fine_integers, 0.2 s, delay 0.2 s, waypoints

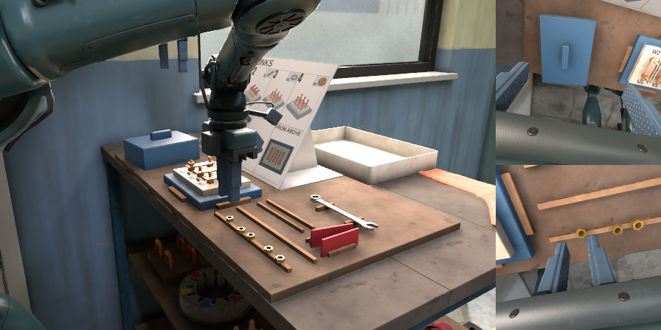R 422 -99 77, 0 0 -100, 2 -100 0, 23. L 498 320 266, 0 0 -100, 0 -100 0, 110. Base. Camera 79 -711 355, 50 81 -31, 85 -53 0
42229,-9945,7683,31389,391,9,2272,49823,32021,26578,31411,10,3,11000,0,0,0

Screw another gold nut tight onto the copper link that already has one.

42195,-10227,5570,31360,951,-18,2272,49900,31971,26566,31414,8,2,11000,-8,-17,0
